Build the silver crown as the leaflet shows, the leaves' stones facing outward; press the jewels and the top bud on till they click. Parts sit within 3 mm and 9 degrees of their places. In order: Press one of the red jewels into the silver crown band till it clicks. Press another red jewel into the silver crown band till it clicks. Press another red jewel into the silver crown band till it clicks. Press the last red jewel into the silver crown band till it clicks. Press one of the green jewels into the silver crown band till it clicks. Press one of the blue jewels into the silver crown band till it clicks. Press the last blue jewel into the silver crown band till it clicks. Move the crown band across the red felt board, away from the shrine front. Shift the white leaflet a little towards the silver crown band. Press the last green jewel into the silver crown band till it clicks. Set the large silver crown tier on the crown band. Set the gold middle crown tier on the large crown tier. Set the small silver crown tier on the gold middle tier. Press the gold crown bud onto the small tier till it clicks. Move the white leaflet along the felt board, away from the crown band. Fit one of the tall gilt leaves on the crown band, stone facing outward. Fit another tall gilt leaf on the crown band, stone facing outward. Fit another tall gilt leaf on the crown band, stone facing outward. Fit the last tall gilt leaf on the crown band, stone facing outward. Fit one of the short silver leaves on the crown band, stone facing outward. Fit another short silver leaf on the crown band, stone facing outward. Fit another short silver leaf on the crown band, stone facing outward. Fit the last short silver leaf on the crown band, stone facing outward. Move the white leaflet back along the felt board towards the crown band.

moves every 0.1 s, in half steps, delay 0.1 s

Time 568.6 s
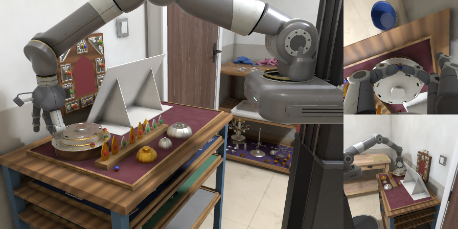C519 R401599481497600505439494579008t500482658i530596676m500513660r470595676e492486472

R501512502
R501524502
R500526500
R500518500
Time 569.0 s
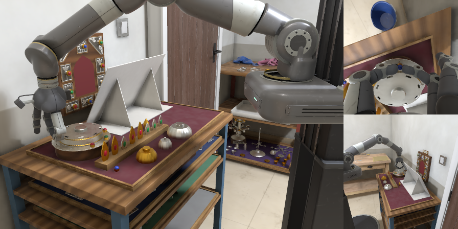C519 R401602481496600505439494579008t500482658i530596676m500513660r470595676e491487473

R500512500
R501510502
R500508500
R500506500
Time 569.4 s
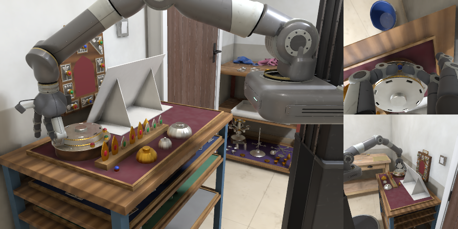C519 R401605481496600505439494579008t500482658i530596676m500513660r470595676e491489473

R500504500
hold
hold
R500510500
R500516500
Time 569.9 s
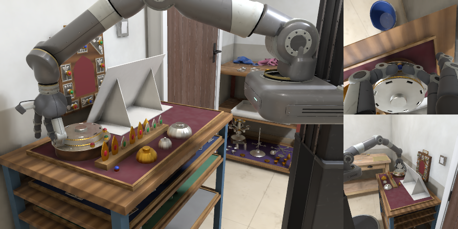C519 R401606481496600505439494579008t500482658i530596676m500513660r470595676e490490473

R500520500
R501522502
R501522502
R501518502t500505499i500501499m500492498r500502499
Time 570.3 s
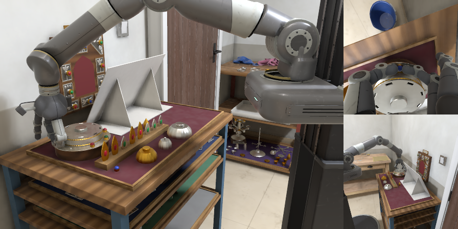C519 R401607481496600505439494579008t500482657i530596676m500513659r470595676e490491473

R501508502i500502499r500503499
R501496502i500503498m500493498r500504498e503496505
R501496502t500504499i500506497m500494498r500506497e503496505
Ri500507497m500494497r500506497e501498502
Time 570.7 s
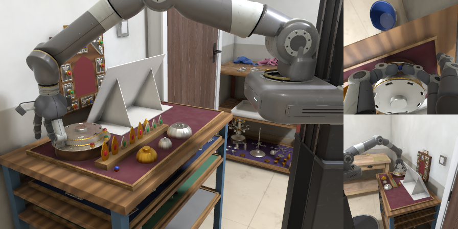C519 R401606481496600505439494579008t500482658i530597675m500513660r470597675e490490473

R500498500
Rt500505497i500501499m500492496r500502499
Rt500506497r500499501
Ri500498501m500491495r500497502
Rt500503499i500500501m500495498r500499501
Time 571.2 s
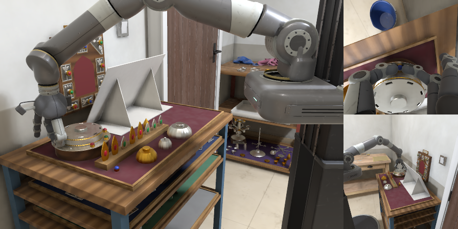C519 R401606481496600505439494579007t500482658i530602672m500512660r470602673e490490473

R500496500t500499500i500501500m500499500r500501499
Rt500498500m500502500
Rt500497500m500503500
Rt500496500m500505500
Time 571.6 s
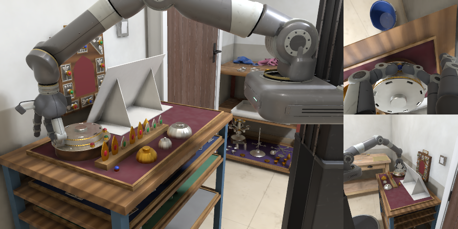C519 R401606481496600505439494579009t500481658i530603673m500513660r470602672e490490473

Rt500492500i500506496m500509500r500507496
Rt500495500i500514491m500508500r500513492
Ri500515490r500516489
R503484501i500513490r500513491
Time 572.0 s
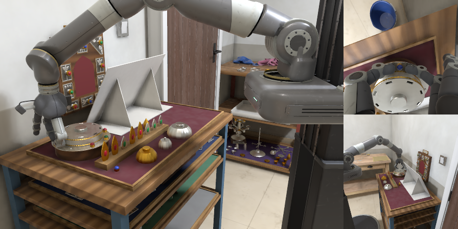C519 R401606481496600505439494579024t500475658i530613667m500522660r470611667e490490473

R503460501500498500500r500510493
R520444491500482500500i500505496
R549446477500456500500r500502498
R572458466500438500500i500505496r500502498
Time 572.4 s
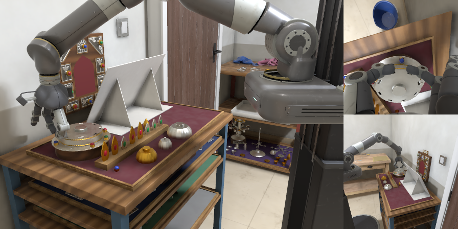C519 R403598480496600505435494575026t500474658i530619662m500523661r470623659e493483473

R582472463499430498500i500503497r500503497
R581482461501428497500
R579486462501428497500i500502498
R581484461499428498500r500504496
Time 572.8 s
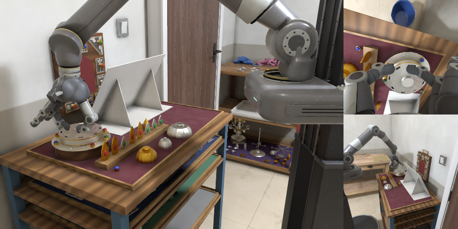C519 R422591471494600502404493526026t500474658i530622660m500523660r470622659e504464475

R582484463499426498500i500504496e546454527
R581484461498428496500
R579484462500428496500
R578504463501430497500
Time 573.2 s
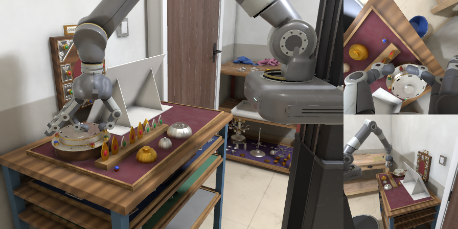C519 R438588463494600499403494476026t500474658i530622659m500523660r470622659e515453480

R572538466499438498500i500503497
R552566475499454498500
R523584489499476498500i500503497
R506582495
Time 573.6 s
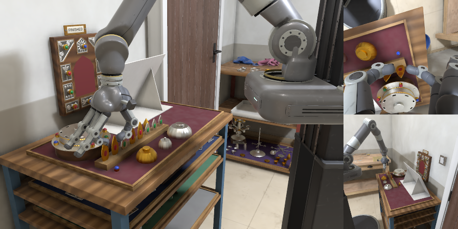C519 R454597455496600497426494433026t500474658i530621660m500523660r470622659e517451482

R502564499
R501538502i500503497
R500516500
hold
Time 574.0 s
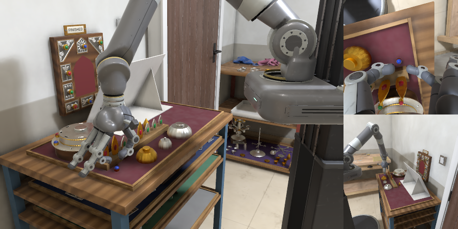C519 R455609455496600496427495432026t500474658i530621661m500523660r470622659e509459481

Ri500503497
hold
R503504501i500503497
R503514501i500503497
R503522501i500503497
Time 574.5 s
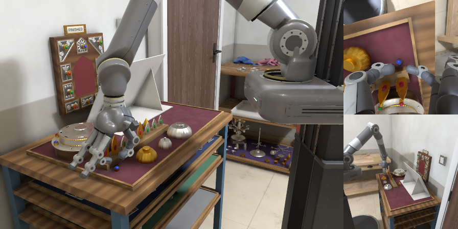C519 R455610455496600496427494432026t500474658i530619662m500523660r470622659e509460481

R500524500i500503497
R499520498i500503497
R500516500i500504496
R500510500
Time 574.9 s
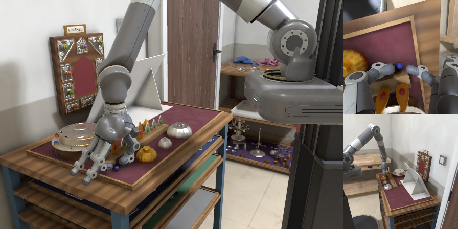C519 R455615455496600496427495432026t500474658i530616664m500523660r470622659e506463480

R500508500i500506495
hold
hold
Ri500505496
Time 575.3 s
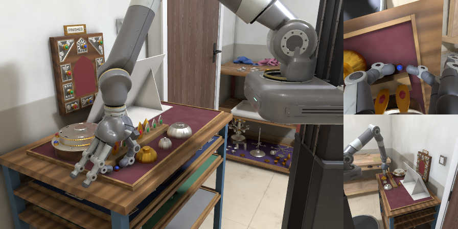C519 R455617455496600496427495432026t500474658i530617663m500523660r470622659e505464480

Ri500505496
Ri500505496
Rt500505500i500504496m500494500r500503498
Ri500503497
